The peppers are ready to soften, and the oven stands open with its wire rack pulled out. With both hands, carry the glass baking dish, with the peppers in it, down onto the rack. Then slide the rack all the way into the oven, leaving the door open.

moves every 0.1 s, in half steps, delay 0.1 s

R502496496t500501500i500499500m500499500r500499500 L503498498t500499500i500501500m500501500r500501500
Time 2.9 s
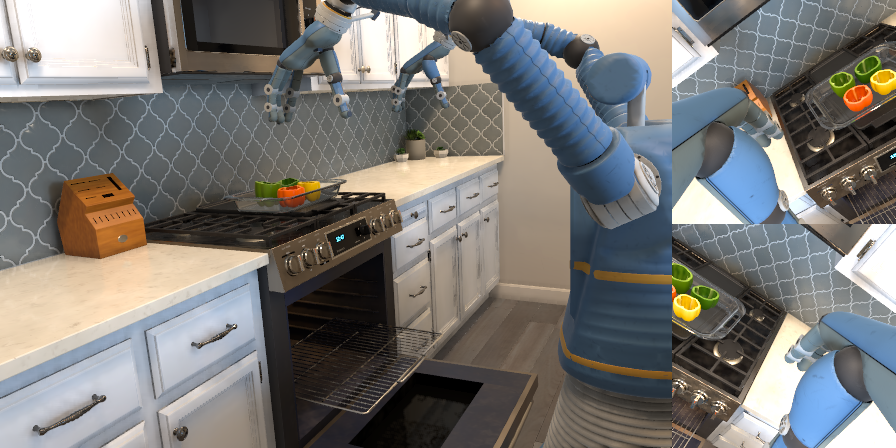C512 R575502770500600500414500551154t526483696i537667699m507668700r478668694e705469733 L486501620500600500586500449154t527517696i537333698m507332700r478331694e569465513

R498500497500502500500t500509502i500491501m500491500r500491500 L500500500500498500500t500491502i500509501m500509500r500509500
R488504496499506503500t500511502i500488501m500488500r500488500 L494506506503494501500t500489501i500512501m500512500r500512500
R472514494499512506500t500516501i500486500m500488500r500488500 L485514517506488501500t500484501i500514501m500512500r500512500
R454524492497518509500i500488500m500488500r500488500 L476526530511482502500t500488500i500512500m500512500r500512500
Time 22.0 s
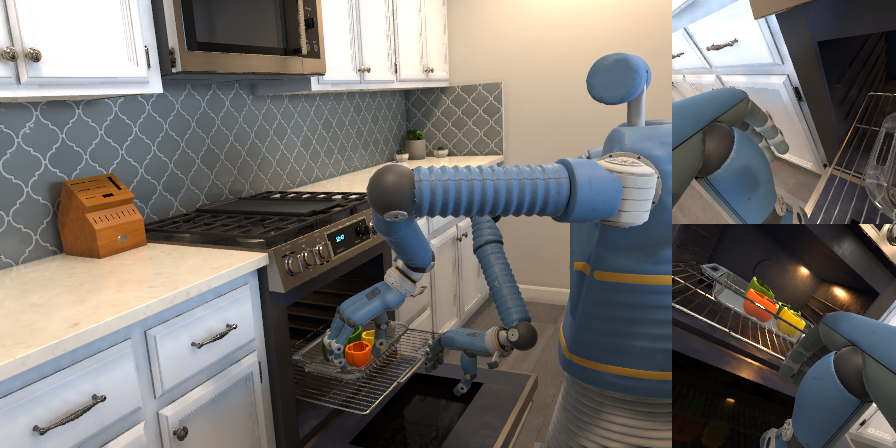C512 R569711660471590531437457565085t526519698i537630700m507630700r478631694e612584689 L502663615486598514594508533085t526481698i537369700m507370699r478369694e528540527

hold
hold
hold
hold
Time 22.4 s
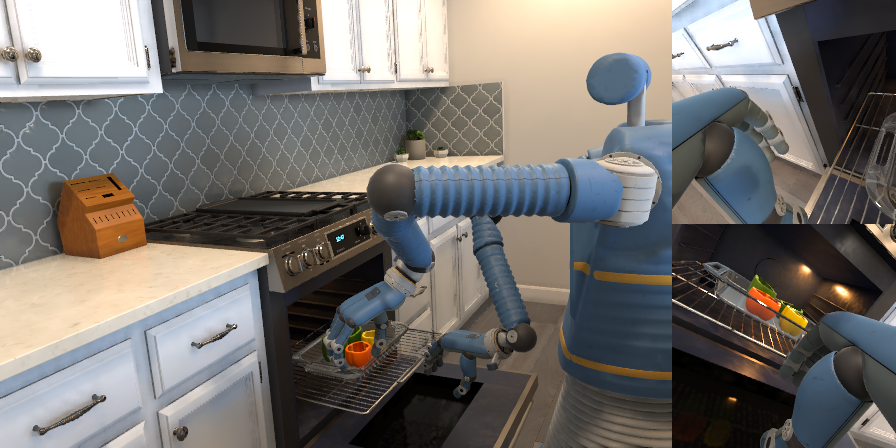C512 R569712660471591530437458565085t526519698i537630700m507630700r478631694e612585689 L502663614486598514594508533085t526481698i537369700m507370699r478369694e528540527

hold
R501498502 L501496502
hold
hold
R500498500
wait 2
R498498501
R494496506
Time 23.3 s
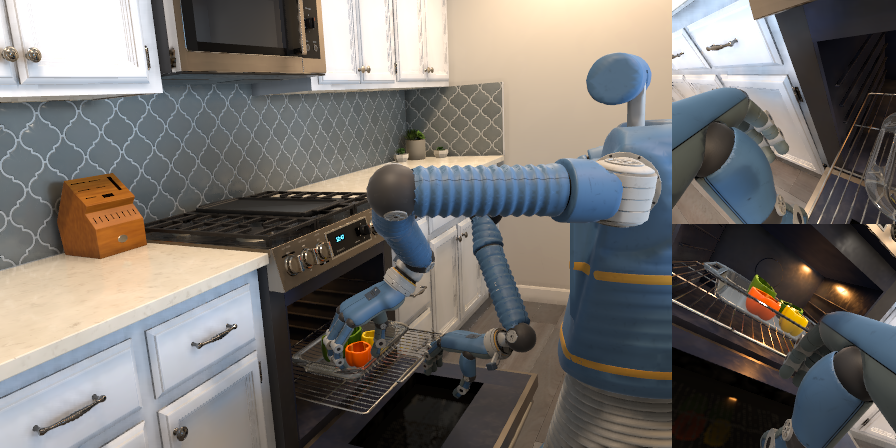C512 R569712661471591530437458565085t526519698i537630700m507630700r478631694e613585689 L502663615486598514594508533085t526481698i537369700m507370699r478369694e528540527

R487496509
R478496514
R468496521
R460496526
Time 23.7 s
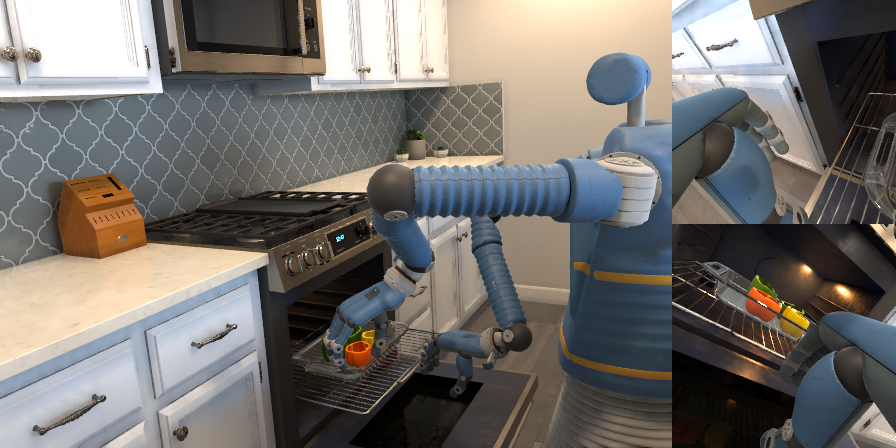C512 R566712662471591530437458565085t526519698i537630700m507630700r478631694e612584689 L502663615486598514594508533085t526481698i537369700m507370699r478369694e528540527

R447496532e501488516
R434496538i501503500m500501500e501488516
R419496548i501505500e502486518
R413496553e501484516
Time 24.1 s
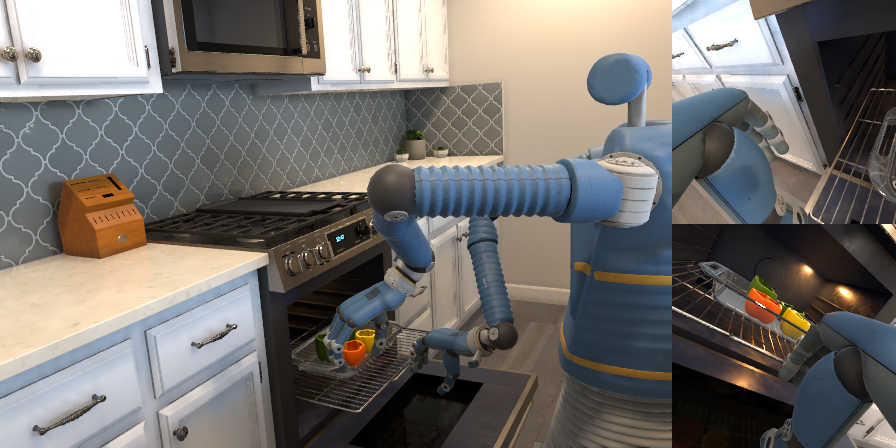C512 R558712667471591531437457565083t526519698i536626700m507629699r478631694e612582691 L502663615486598514594508533085t526481698i537369700m507370699r478369694e528540527

R409496555i501506500m500502500
R409496555i501507500 L503498501
R409496555i502507500
R409494555
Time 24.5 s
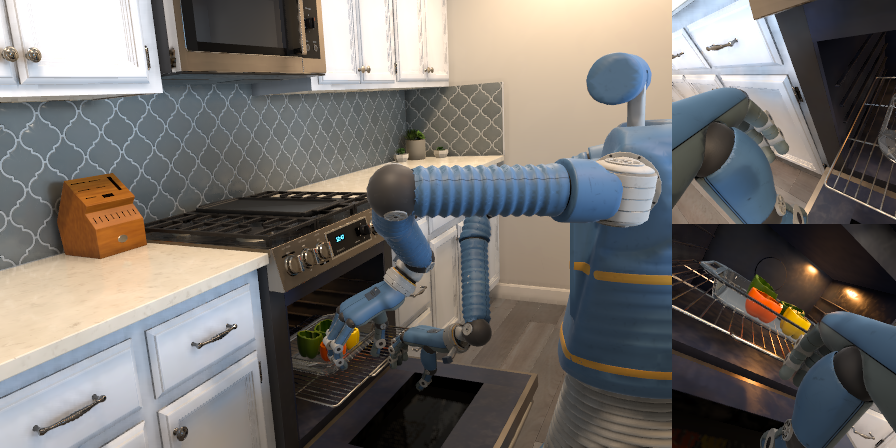C512 R542712676471591531437458565084t526519698i536628699m507630699r478631694e612580693 L502663615486598514594508533085t526481698i537369700m507370699r478369694e528540527

R411494554i502506501m500501501e503504505
R414494552i501506501e504510502
R421494547e504514499
R429494542i501506500e501516494
